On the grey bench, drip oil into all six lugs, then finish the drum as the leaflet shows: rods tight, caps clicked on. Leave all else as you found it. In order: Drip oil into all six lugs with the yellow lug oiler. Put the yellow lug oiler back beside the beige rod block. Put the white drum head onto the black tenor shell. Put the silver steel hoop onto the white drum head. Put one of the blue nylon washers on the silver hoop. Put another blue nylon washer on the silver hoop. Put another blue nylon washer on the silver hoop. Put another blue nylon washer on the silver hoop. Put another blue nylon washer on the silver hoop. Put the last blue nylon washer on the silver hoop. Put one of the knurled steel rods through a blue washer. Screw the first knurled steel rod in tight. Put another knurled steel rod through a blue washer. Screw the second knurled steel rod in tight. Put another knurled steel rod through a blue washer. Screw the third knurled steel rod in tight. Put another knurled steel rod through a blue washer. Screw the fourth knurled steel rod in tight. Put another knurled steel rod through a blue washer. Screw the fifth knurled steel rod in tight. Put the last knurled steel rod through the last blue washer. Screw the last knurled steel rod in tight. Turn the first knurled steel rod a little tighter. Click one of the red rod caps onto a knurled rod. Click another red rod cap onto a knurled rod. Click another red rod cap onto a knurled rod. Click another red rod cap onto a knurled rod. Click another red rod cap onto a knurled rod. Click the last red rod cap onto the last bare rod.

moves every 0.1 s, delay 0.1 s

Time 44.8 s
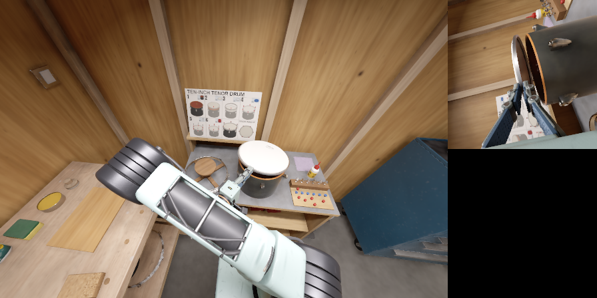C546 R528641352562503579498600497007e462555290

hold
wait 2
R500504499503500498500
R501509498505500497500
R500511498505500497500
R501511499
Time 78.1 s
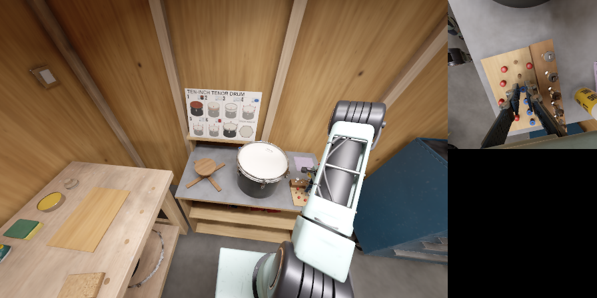C546 R618693355500600500511500599014e576553324

R499479500
R493462500500497500500
R484451501500494500500
R473446503499493500500
R464448504499493501500
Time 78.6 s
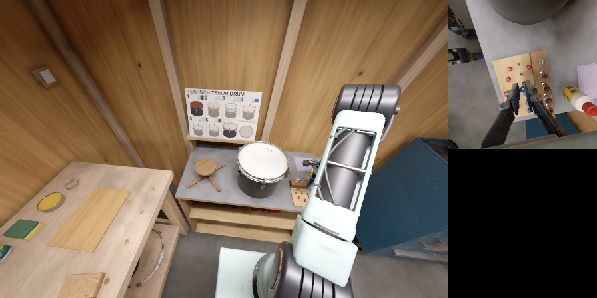C546 R615678355500600501507499600014e571541319

R461450505499493501500
R460450504499492501500
R459449504499492500500
R457452505499493500500
R451465505499493501500
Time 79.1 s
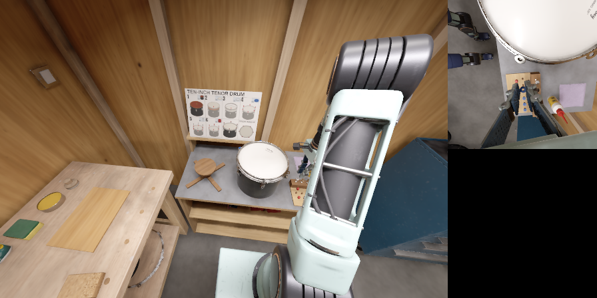C545 R592648357501600501492499600014e552521307

R444479506499493501500
R438490507499492501500
R435497507499492500500
R435500507499493500500
R435500507500493501500
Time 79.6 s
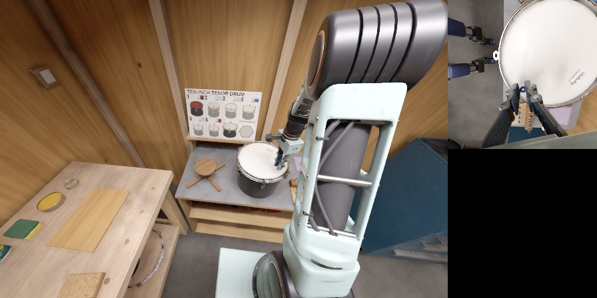C546 R560639360501600500478500597014e538514298

R436500507500492501500
R436500507500493501500
R437500507500493501500
R441501507500493501500
R457503505500495500500
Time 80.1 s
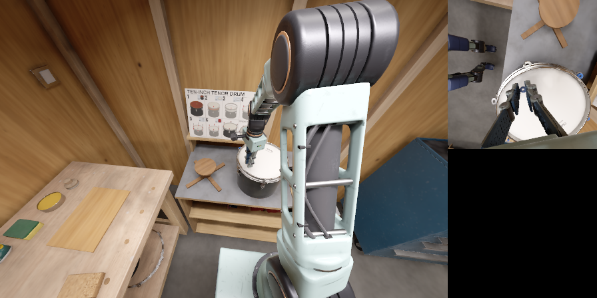C546 R526639364500600500465500594014e526513297

R475504503500497501500
R489503501
hold
hold
hold
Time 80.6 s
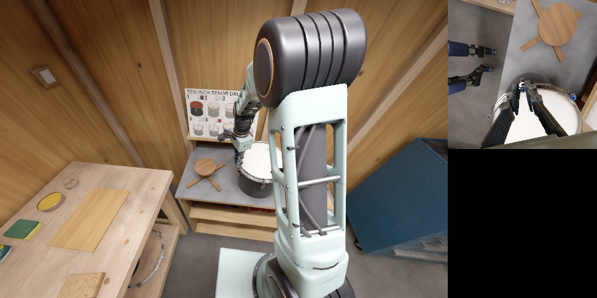C546 R516641365499600500461500592014e521515298

R501506500
R501511499
R500513499
R499511500
R500509500
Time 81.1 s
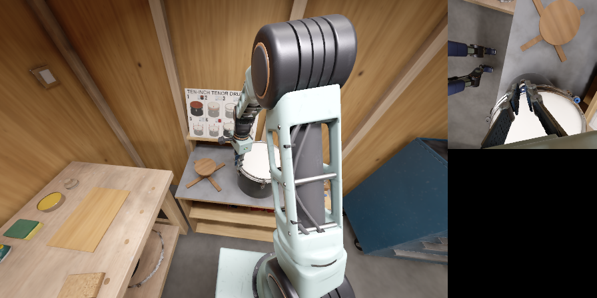C546 R516645365499600500461500592014e521516300

R500507500501500500510
R500504500501500500508
hold
hold
hold
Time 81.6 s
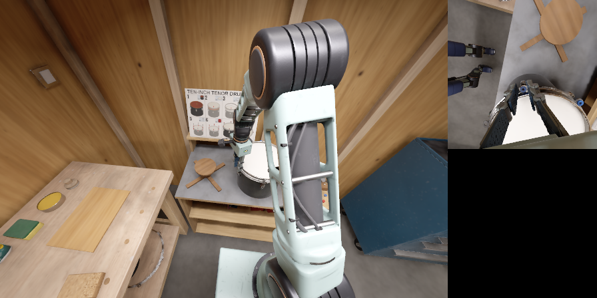C546 R516648365499600500461499592022e521517302

hold
R500491501
R502482500
R514473498500502500500
R530471497500505500500
R547482496499506500500
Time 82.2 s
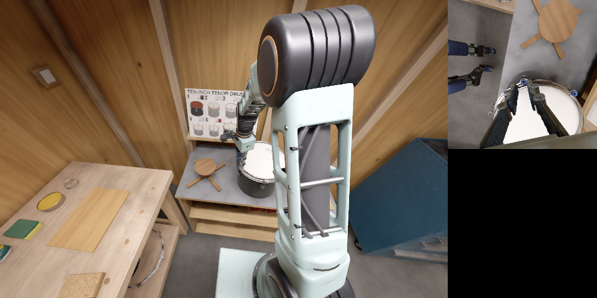C546 R519641365500600501462499593022e523514297

R557497494499506500500
R561504493500507500500
R562504493500507500500
R562503493500507499500
R562504493499506499500
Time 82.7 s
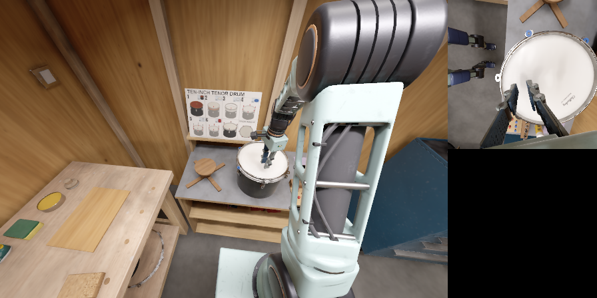C545 R548637362499600501474499597022e533512296

R562505494500506499500
R561508494500507499500
R559515493500507499500
R558522494500507500500
R555529494500507500500
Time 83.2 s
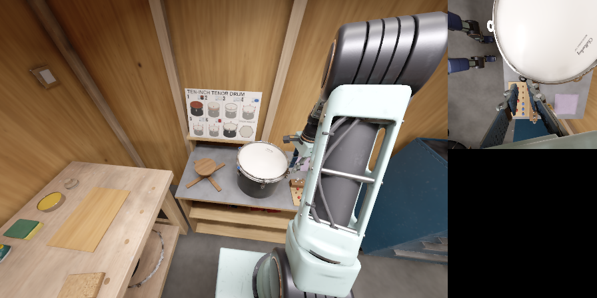C546 R584643358499600500487500599022e545516301

R550535495500507499500
R547539495501506499500
R546540495501506499500
R547541494501507499500
R545542496500507499500
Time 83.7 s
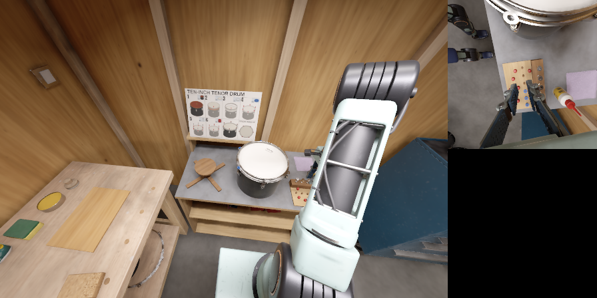C546 R611662355499600500500500600022e563530313

R541543496500507499500
R535541497501506499500
R522534498501504499500
R509523500501502499500
R501512501
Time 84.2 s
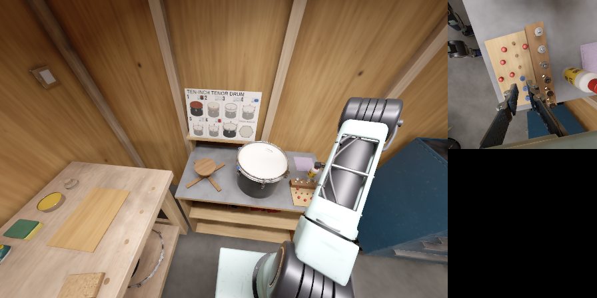C546 R629683353499600500510500599022e579549320

R499503501501501499500
hold
R500499500500500500500
R500500500
hold
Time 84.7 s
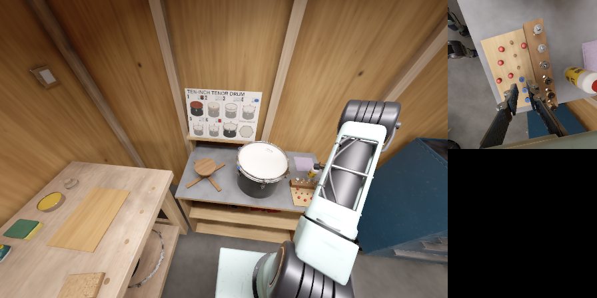C546 R629684353500600500511500599022e580551320

R499501500
R500506500
R500511500
R500515500
R500515500
R501513500
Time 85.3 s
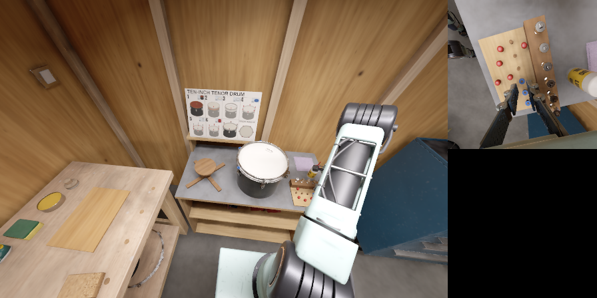C546 R629689353500600500511500599022e581554321

R501510500
R500506500
hold
hold
R500500500500500500487
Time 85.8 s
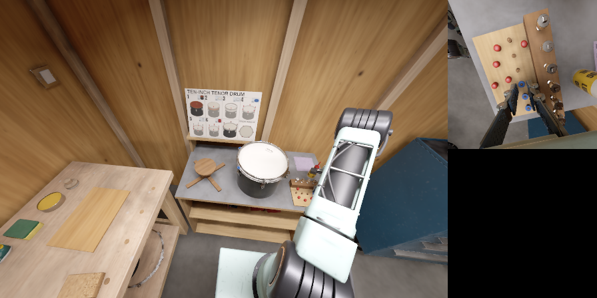C546 R629693353500600500511500599022e582557322

hold
hold
hold
hold
hold
R500492500500500500490
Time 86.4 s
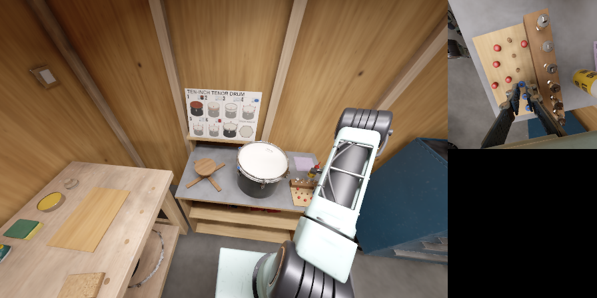C546 R629693353500600500511500599014e582557322

R499482501500499500500
R493468506500496500500
R486459513500492500500
R476457523500490500500
R468461530499489500500
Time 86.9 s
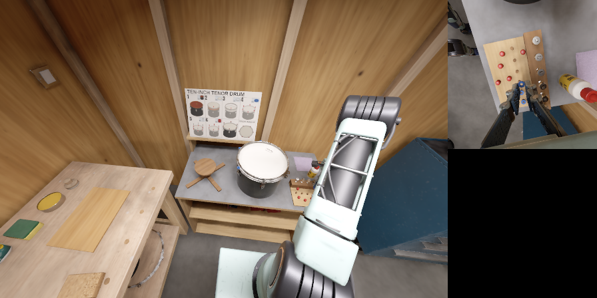C546 R625678357500600501503499600014e577548320

R465465533499489500500
R464465534499489500500
R464465533500489501500
R464465533500489501500
R464464534500488501500
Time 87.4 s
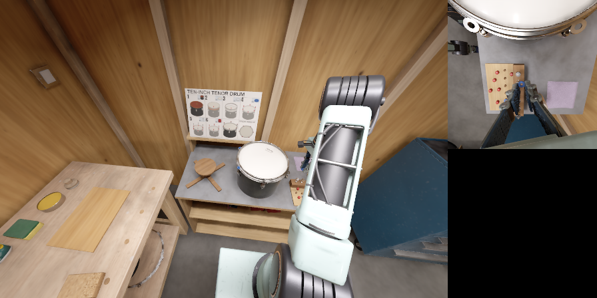C546 R606659375500600501483499598014e562538320

R464466533500489500500
R465470532500490500500
R467474531500490500500
R475483524500493500500
R484492515500496501500
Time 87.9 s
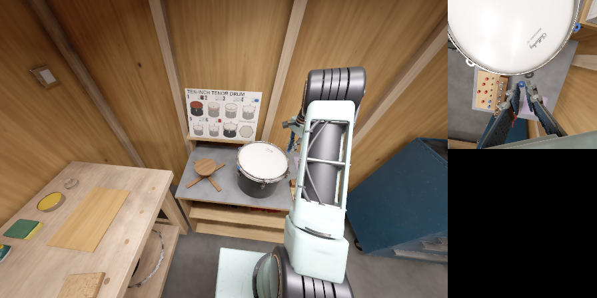C546 R588642392500600500463500593014e552535321

R492497508500498501500
hold
hold
hold
R500505500
R500510501
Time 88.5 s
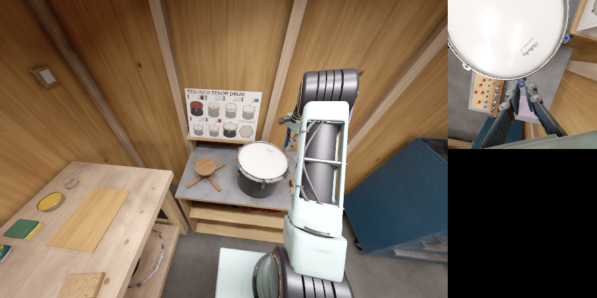C546 R585641395500600500461500592014e550536322

R501513501
R501511501
R500509500
R500508499500500500510
R500505500500500500508
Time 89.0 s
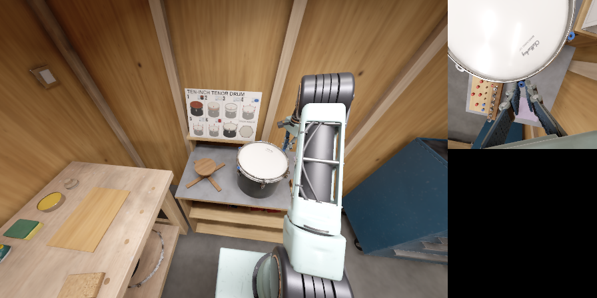C546 R585646395500600500461500592014e551538324

hold
hold
R500500500
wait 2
R500491500
R502482498
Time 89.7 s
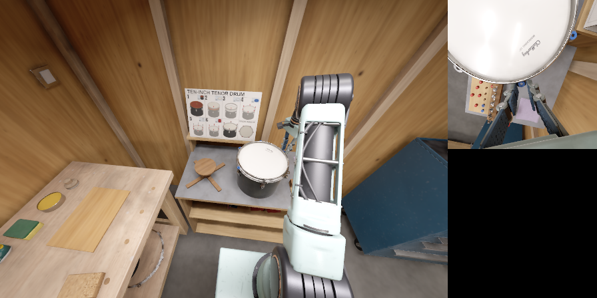C546 R585648395500600500461500592022e551539325

R512480490
R523488479500499500500
R534507471
R540525465
R542535463
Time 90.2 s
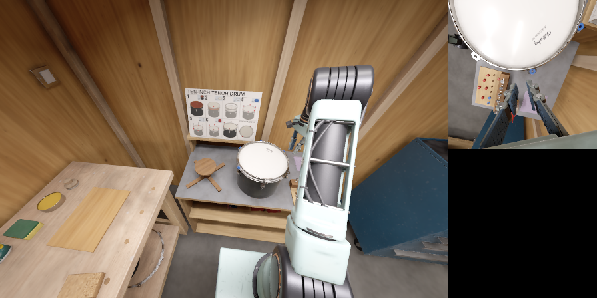C545 R594642387500600501460499592022e554533320

R541534463
R541534463
R542534463
R542536463
R541536464
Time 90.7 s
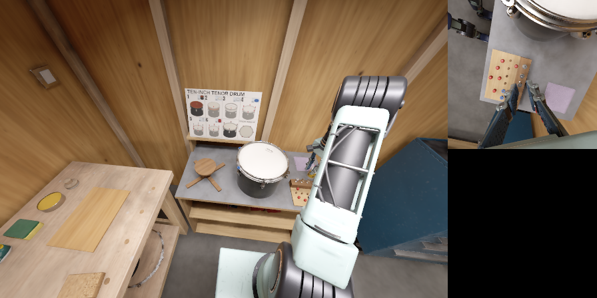C546 R616661367500600500460500592022e569537317

R537539468
R531540473
R518534483
R506524494
R500512500
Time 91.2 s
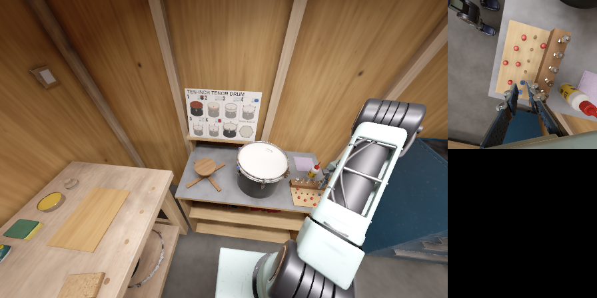C546 R634681352499600500461500592022e585549315

hold
hold
R500500500
R500501500
R500506500
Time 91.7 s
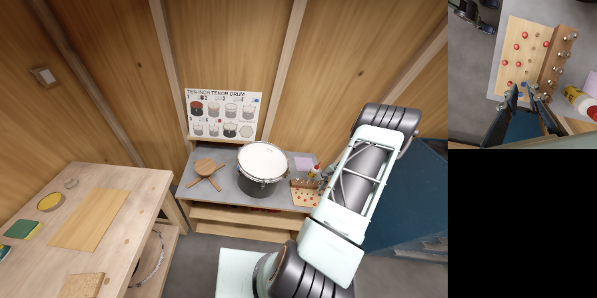C546 R634685352500600500461500592022e586551316

R500511501
R500514501
R500515500
R500513500
R500510500
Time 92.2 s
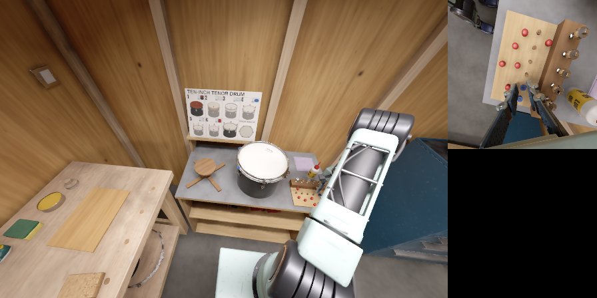C546 R634690352500600500461500592022e587555317

R500505500
hold
hold
R500500500500499500487
hold
hold
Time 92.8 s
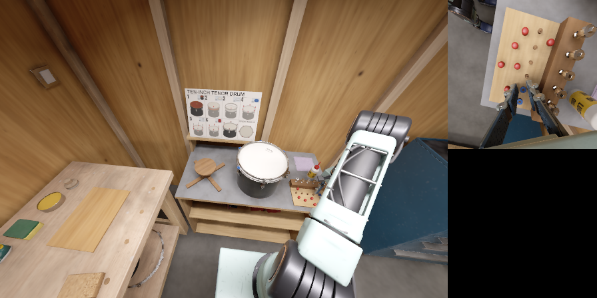C546 R634693352500600500460500592020e588557318

hold
hold
R500500500500500500494
hold
hold
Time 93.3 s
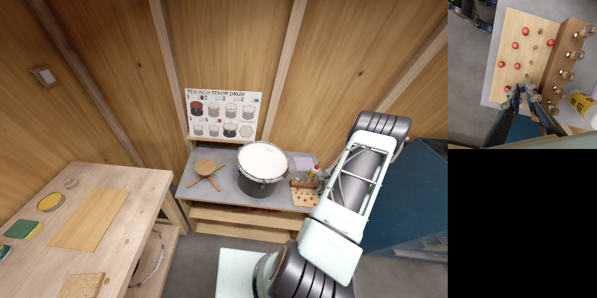C546 R634693352500600500460500592013e588557318

R501492500
R499481500
R491466499500494500500
R481457498500488500500
R467457497499485500500
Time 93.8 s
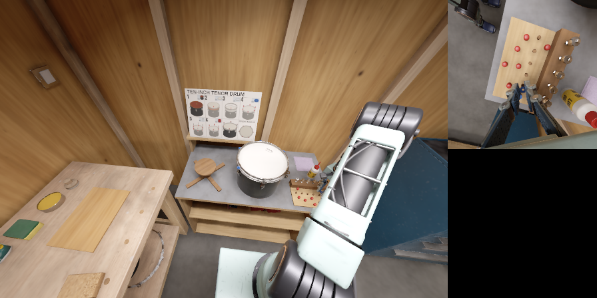C546 R631683352500600501454499589013e585550316

R455462496499484501500
R450466496499483501500
R449466495499483501500
R448466495499483501500
R448466495499482501500
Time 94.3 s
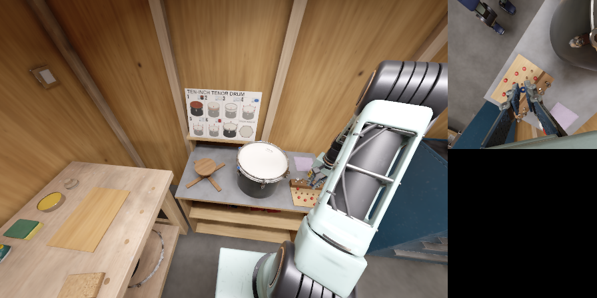C546 R607662349501600501430500571013e570528308

R449467496499483501500
R450467496499483501500
R449467495499483501500
R447468495499483501500
R445478495499483501500
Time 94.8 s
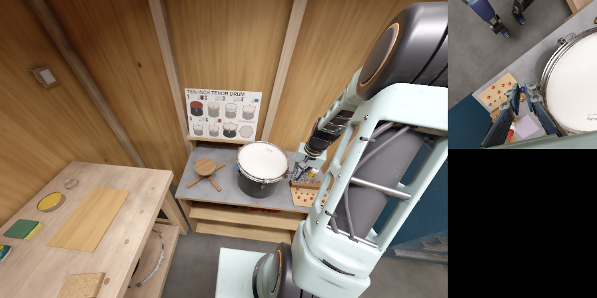C546 R579644346500600501411500545013e553513293

R442488496500483501500
R442495495500484500500
R447499495499485500500
R462503497499489501500
R477505498500493501500
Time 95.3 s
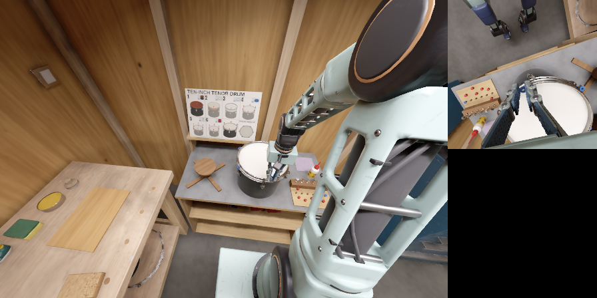C545 R552639344501600501402501519013e542507283

R490503499500496501500
R497501500
R500500500500500501500
hold
R500500500
